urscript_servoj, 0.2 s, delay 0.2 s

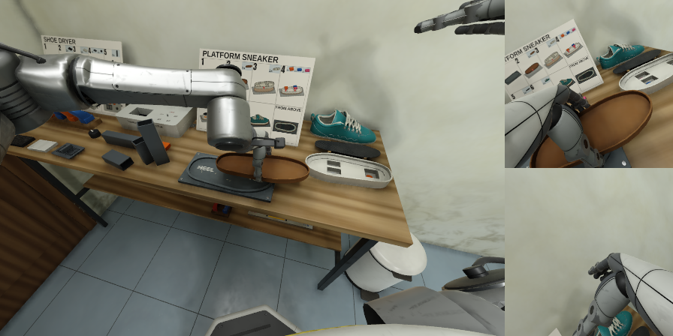R joints 10 83 50 132 -125 96 -58, 474 -456 417, 93 22 -30, 24 -97 4, 104, tips 9 -10 133, 25 112 135, 7 113 135, -11 113 131. L joints 97 31 -80 107 -117 64 -95, 501 -138 87, -7 -16 -98, -91 41 -1, 87, tips 10 -1 135, 25 -104 136, 7 -104 136, -11 -105 132. Torso joints 565. Base. Camera 132 -21 484, 67 -15 -73, -23 -97 0
servoj([0.1713, 1.4472, 0.8716, 2.3105, -2.1790, 1.6778, -1.0052]) # right
rq_move(0) # right
set_thumb([0.009, -0.010, 0.133]) # right
set_index([0.025, 0.112, 0.135]) # right
set_middle([0.007, 0.113, 0.135]) # right
set_ring([-0.011, 0.113, 0.131]) # right
servoj([1.6979, 0.5429, -1.3958, 1.8714, -2.0438, 1.1142, -1.6563]) # left
rq_move(41) # left
set_thumb([0.010, -0.001, 0.135]) # left
set_index([0.025, -0.104, 0.136]) # left
set_middle([0.007, -0.104, 0.136]) # left
set_ring([-0.011, -0.105, 0.132]) # left
set_torso([0.565])
set_base([0.000, 0.000, 0.0000])

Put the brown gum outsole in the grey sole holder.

servoj([0.1697, 1.4458, 0.8729, 2.3104, -2.1801, 1.6787, -1.0062]) # right
servoj([1.6202, 0.7291, -1.4244, 1.8769, -2.0062, 0.9890, -1.8459]) # left
rq_move(82) # left
set_thumb([0.005, -0.015, 0.135]) # left
set_index([0.025, -0.095, 0.137]) # left
set_middle([0.007, -0.098, 0.136]) # left
set_ring([-0.011, -0.104, 0.132]) # left
set_base([0.000, 0.000, 0.0004])
